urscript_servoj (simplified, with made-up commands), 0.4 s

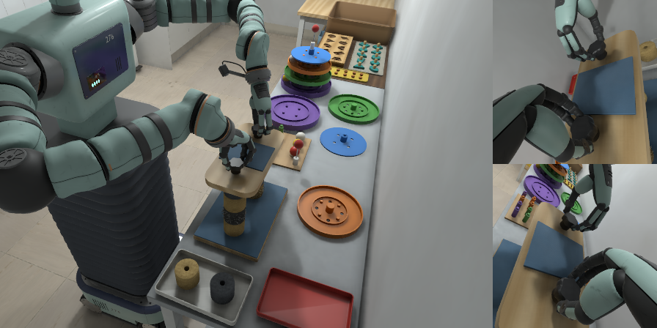R joints 75 61 -64 108 103 -64 23, 480 -105 268, 0 -1 -100, 53 85 -1, 29, tips 12 21 104, 18 63 105, 3 61 105. L joints 81 52 -70 106 93 -66 44, 489 46 269, -1 1 -100, -66 76 1, 29, tips 10 -18 104, 19 -60 105, 3 -59 105. Torso joints 316. Base. Camera 672 -655 787, -21 71 -67, 95 32 4
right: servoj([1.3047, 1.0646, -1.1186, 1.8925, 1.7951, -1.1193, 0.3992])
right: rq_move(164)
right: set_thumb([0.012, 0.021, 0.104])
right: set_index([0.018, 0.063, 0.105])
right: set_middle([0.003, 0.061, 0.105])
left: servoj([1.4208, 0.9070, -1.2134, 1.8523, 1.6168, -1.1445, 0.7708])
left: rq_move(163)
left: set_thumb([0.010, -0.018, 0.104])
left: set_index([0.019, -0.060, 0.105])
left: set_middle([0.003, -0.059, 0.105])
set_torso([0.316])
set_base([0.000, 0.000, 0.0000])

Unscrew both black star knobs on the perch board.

right: servoj([1.3114, 0.8424, -1.0231, 1.4519, 2.5366, -1.6784, -0.6408])
right: rq_move(209)
right: set_thumb([0.014, 0.031, 0.101])
right: set_index([0.017, 0.054, 0.104])
right: set_middle([0.003, 0.056, 0.104])
left: servoj([1.6580, 0.7541, -1.4488, 1.9145, 1.5442, -1.7209, 2.2146])
left: rq_move(208)
left: set_thumb([0.015, -0.026, 0.102])
left: set_index([0.017, -0.053, 0.104])
left: set_middle([0.003, -0.056, 0.104])
set_base([0.000, 0.000, 0.0001])
